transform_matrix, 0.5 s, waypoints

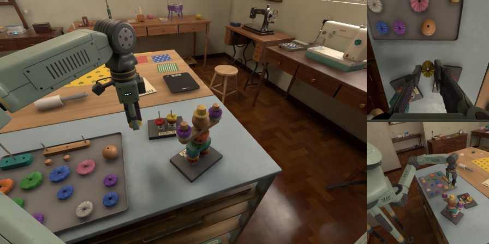R 675 -108 990, -1 0 -100, 98 -18 -1, 29. Base. Camera 230 -41 1339, 67 -37 -64, -48 -88 0
matrix: 0.180 0.984 -0.007 0.675 0.984 -0.180 0.005 -0.108 0.003 -0.008 -1.000 0.990; gripper: 0.029
base: 0.000 0.000 0.000

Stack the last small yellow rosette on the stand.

matrix: 0.180 0.984 0.001 0.736 0.984 -0.180 0.000 -0.235 0.000 0.001 -1.000 0.974; gripper: 0.025
